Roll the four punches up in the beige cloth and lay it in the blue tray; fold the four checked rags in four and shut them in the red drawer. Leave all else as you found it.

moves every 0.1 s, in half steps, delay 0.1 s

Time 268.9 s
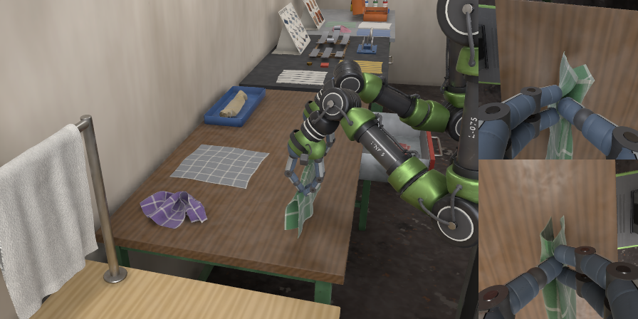C527 R552646549500600500593500464000t500495645i512505646m488505647e649622547 L537646499500600500404500529000t500509645i512495646m488495646e605624433

B501470500
B501459500
B501450500
R504500507500500500500 B502443500
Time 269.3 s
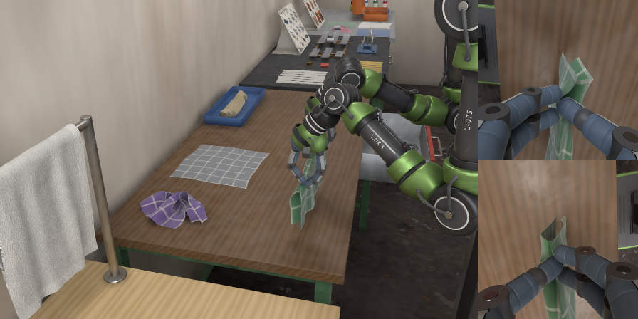C527 R556646561500600500593500464000t500495645i512505646m488505647e652622557 L541646511500600500404500529000t500509645i512495646m488495646e608624443

B502437500
B501434500
B501433500
B502435499
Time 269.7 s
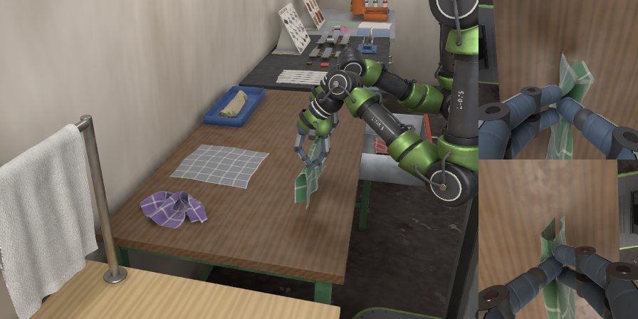C527 R563646587500600500593500464000t500495645i512505646m488505647e658622581 L547646537500600500404500529000t500509645i512495646m488495646e614624467

B502437499
B501443500
B501450500
B501459500
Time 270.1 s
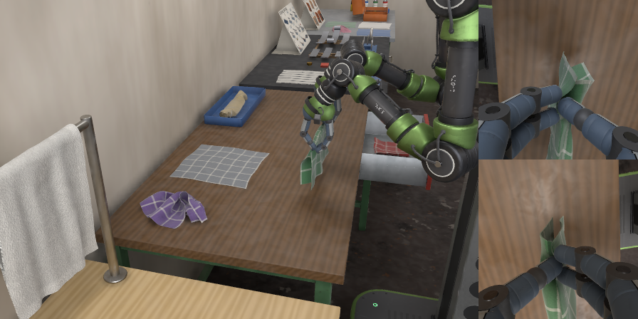C527 R569646611500600500593500464000t500495645i512505646m488505647e665622606 L554646561500600499404500529000t500509645i512495646m488495646e621624492

B501469500
B501481500
hold
hold
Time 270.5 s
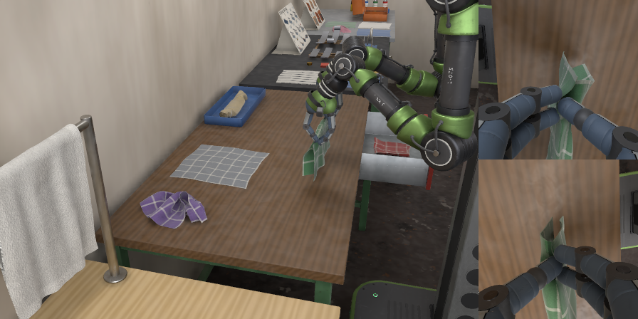C527 R572646623500600500593500464000t500495645i512505646m488505647e668622619 L557646572500600499404500530000t500509645i512495646m488495646e625624505

hold
hold
hold
hold
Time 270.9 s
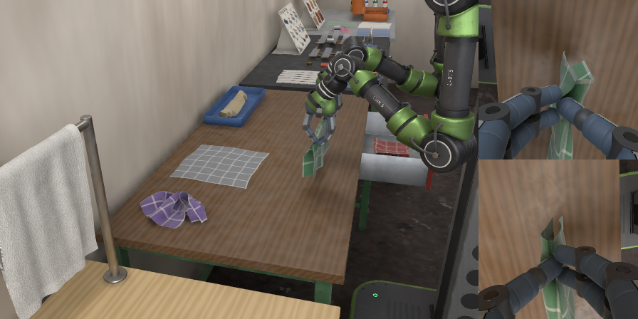C527 R572646621500600500593500464000t500495645i512505646m488505647e668622619 L557646571500600500404500529000t500509645i512495646m488495646e625624505

hold
hold
hold
hold
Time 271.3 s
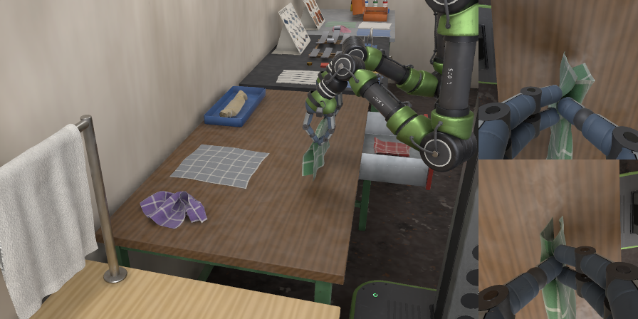C527 R572646622500600500593500464000t500495645i512505646m488505647e668622619 L557646572500600500404500530000t500509645i512495646m488495646e624624505

R492502502499500498500 L492504500499500498500
R483508507498500494500 L483508505498500494500
R466516512497500490500 L466516510497500490500
R455524516496500487500 L453522512496500487500
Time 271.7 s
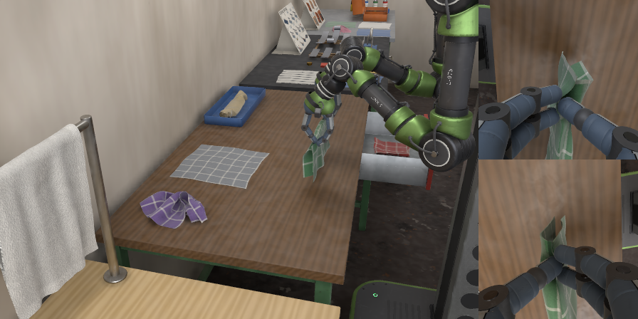C527 R571646622501600500593499464000t500495645i512505646m488505647e667623619 L556647572501600499404501530000t500509645i512495646m488495646e624624506

R447528518495500485500 L445530512495500485500
R445532519495500483500 L443534513495498483500
R446536516495500483500 L446538514495498483500
R449540518495500483500 L448540514494498481500
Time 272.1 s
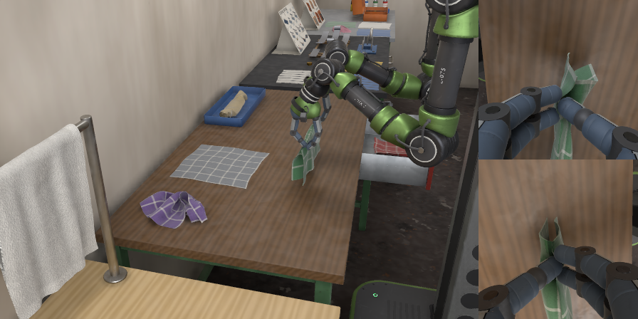C527 R563651625510599497593490464000t500495645i512505646m488505647e656624618 L548651574510599497405510529000t500509645i512495646m488495646e618624513

R450544515495500483500 L450544513494500481500
R451548517494500481500 L450546513494500481500
R452550514496500480500 L450548513494500481500
R452550514494500481500 L450550513495500483500
